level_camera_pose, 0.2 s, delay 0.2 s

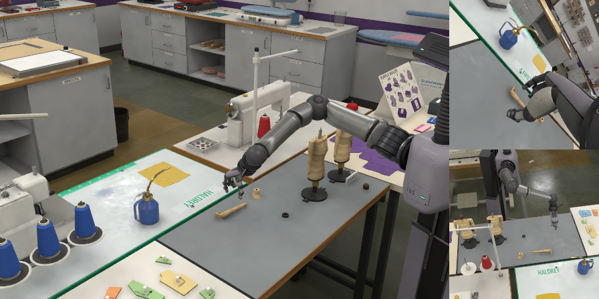R 32 859 1440, 3 100 1, -72 2 70, 34, tips 12 8 104, 13 72 105, 5 37 62, -8 34 55. Base. Camera 1795, 0 43 90, 100 0 0
R508715610503600501428502570034t500500500i500500500m500500500r500500500 B500500500

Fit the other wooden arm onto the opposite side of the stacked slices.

R498735628502600501426500567034r500500499
